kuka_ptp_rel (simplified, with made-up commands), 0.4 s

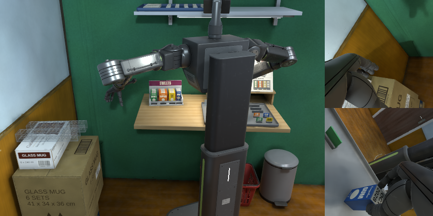R joints 18 80 -60 119 98 -73 -141, 216 -293 73, 8 25 -97, -96 28 0, 15, tips 13 19 104, 13 57 105, 6 37 54, -8 34 49, -18 35 44. L joints 94 109 -121 134 33 -54 72, 342 429 181, 0 0 -100, -90 -43 0, 81, tips 13 10 103, 18 -89 104, 3 -90 105, -11 -90 102, -24 -88 86. Torso joints 839. Base. Camera -1159 724 802, 86 -33 -40, -36 -93 0

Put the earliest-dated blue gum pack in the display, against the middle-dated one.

R: PTP_REL {A1 3.50, A2 5.69, A3 4.22, A4 7.07, A5 6.97, A6 -2.75, A7 4.65}
R: GRIP(0.2)
R: SET_middle({middle_x 0.0, middle_y -0.1, middle_z -1.0})
R: SET_ring({ring_x -1.0, ring_y 0.9, ring_z -0.7})
R: SET_little({little_x -0.2, little_y 0.0, little_z -1.0})
